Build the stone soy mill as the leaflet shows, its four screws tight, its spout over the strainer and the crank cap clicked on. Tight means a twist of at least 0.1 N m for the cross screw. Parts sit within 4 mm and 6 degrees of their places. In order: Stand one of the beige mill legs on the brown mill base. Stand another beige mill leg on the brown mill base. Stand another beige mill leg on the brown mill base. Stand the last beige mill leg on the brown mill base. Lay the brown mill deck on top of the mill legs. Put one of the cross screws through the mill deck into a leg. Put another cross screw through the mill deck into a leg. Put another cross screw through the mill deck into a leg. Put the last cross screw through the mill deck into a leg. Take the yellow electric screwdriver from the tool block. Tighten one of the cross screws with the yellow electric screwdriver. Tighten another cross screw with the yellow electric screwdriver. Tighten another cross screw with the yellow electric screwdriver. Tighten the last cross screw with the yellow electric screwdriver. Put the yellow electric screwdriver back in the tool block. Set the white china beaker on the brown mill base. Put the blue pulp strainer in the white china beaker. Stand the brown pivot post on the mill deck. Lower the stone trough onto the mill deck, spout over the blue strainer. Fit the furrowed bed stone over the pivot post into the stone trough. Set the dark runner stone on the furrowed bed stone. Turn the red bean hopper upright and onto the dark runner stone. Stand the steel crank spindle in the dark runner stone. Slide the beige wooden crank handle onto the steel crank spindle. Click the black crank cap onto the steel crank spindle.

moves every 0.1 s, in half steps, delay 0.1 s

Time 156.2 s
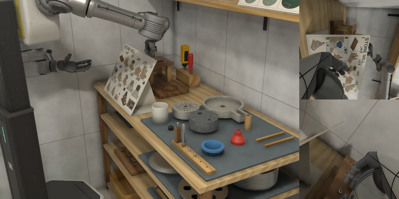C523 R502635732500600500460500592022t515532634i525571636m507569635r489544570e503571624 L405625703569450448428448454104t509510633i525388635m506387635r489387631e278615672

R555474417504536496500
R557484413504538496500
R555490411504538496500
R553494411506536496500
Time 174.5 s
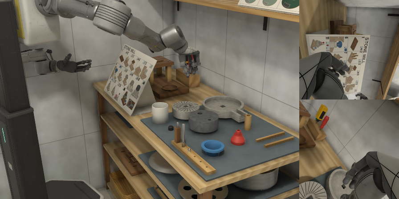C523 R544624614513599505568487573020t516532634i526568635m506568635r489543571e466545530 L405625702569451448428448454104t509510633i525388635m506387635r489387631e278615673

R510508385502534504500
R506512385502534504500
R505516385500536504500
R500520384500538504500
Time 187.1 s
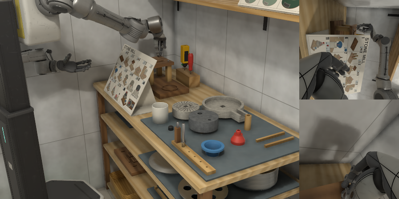C523 R513641774500600500532500595003t517540634i526559636m507559635r489544566e479583666 L405625703569450448428448454104t509510633i525388635m506387635r489387631e278615672

R500504498t499502499m500499500
R498506496t500501500i500499500m500499500
R498504496t500499500i500501500m500501500
R498502496
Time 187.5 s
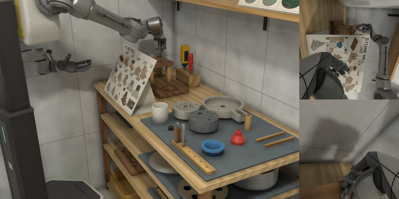C523 R513643774500600500532500595004t517539634i526559636m507559635r489544566e479583666 L405625703569450448428448454104t509510633i525388635m506387635r489387631e278615672

R498500498t500499500i500501500m500502500
Rt500499500i500502500
Rt500497500i500504500m500503500
Rt499494500i500510500m500507500r500500501
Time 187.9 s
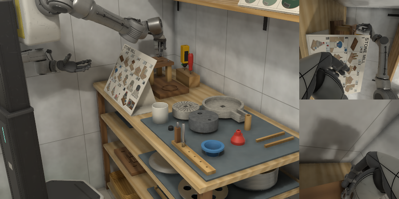C523 R513643774500600500532500595006t517538634i526561636m507561635r489544566e479583667 L405625703569450448428448454104t509510633i525388635m506387635r489387631e278615672

R500494498i500510500m500507500r500499503
R500480496r500499504
R500464496i500501500
R498460498r500500502
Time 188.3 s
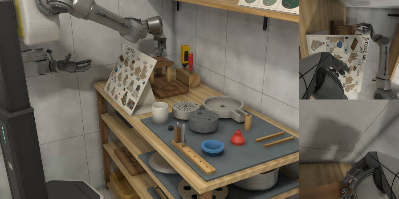C523 R513641774500600500532500595021t516533634i526571636m507568635r489544570e479583666 L405625703569450448428448454104t509510633i525388635m506387635r489387631e278615672

R498466498i500498500
R498480498
hold
hold
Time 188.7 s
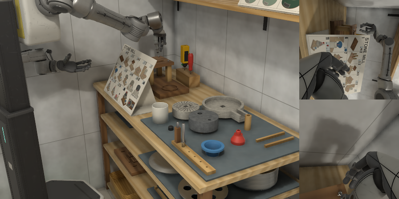C523 R513635774500600500532500595020t516532634i526569636m507568635r489544571e481581665 L405625703569450448428448454104t509510633i525388635m506387635r489387631e278615672

hold
Rt500499500i500502500m500501500
Rt498490502i501512503m500507502r500499505
Rt496475502i500527503m500522503r499500526
Rt494464500i499533500m500530502r498529554
Rt495467497i498531497m500531500r498559554
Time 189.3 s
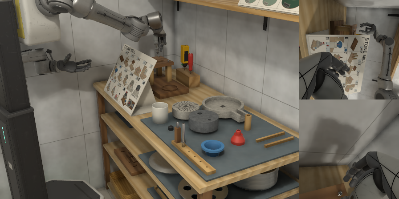C523 R513635774500600500532500595040t514523636i526582639m507577637r489542579e481581665 L405625703569450448428448454104t509510633i525388635m506387635r489387631e278615672

Rm500523497r500560533
Rm500514497r501539507
Rm500507498r501520498
Rr501511499
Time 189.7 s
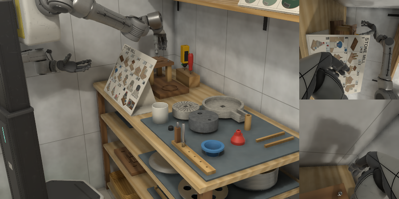C523 R513635774500600500532500595104t509491633i525612635m507610636r488602633e481581665 L405625703569450448428448454104t509510633i525388635m506387635r489387631e278615672

R511492491500498498500t501504501i500494501m500496500r500497499
R533484483501496494500t501508501i500490501m500492500r500489500
R546478474501490486500t502510500i500488500m500489500
R546476470500484478500t502511500i500489500m500489500r500492500
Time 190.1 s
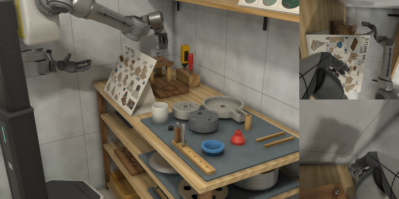C523 R516634773502600500531499595097t509494634i524606635m507608635r489605631e482580664 L405625703569450448428448454104t509510633i525388635m506387635r489387631e278615672

R540476473502480472500t502510500i500490500m500489500r500491500
R534478477501478470500t502510500i500489500m500489500r500489500
R531480481501476470500t502510500i500495500m500494500r500495500e524488472
R531480485501476470500t501504500i500495500m500495500r500495500
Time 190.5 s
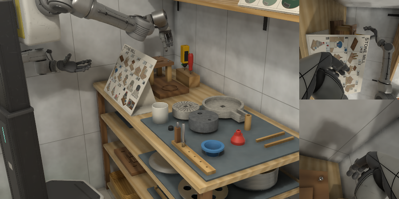C523 R526629767523597503515494599067t512508634i524591635m507593635r489591631e489579656 L405625703569450448428448454104t509510633i525388635m506387635r489387631e278615672

R531480489501478470500t501504500m500496500r500498500
R532480493500478470500t500502500m500499500
R534480493499478468500t500503500i500498500m500499500
R534480495499476468500t500501500i501500500m500499500
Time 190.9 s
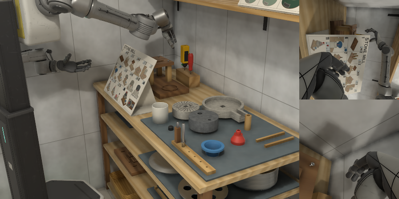C523 R533625766541591508498492600059t512513634i524588635m507589635r489589631e492577653 L405625703569451448428448454104t509510633i525388635m506387635r489387631e278615672

R538482495501476470500
R540482497501478470500
R542484497500480470500
R544486496500480472500
